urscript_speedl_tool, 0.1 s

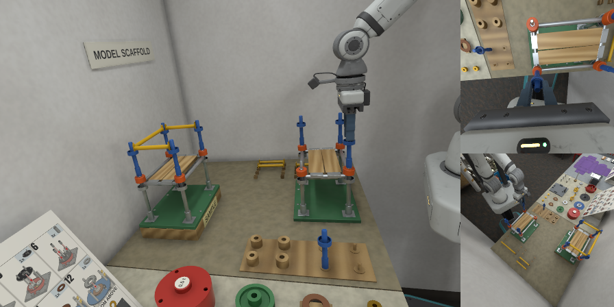R 286 254 706, 0 100 0, 24 0 97, 22. Base. Camera 1317, -5 35 94, 99 14 0

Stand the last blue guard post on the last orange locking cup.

speedl(in_tool([0.009, -0.012, -0.094, 0.00, 0.00, 0.00]), a=5)
rq_move(205)
set_base([0.000, 0.000, 0.00])
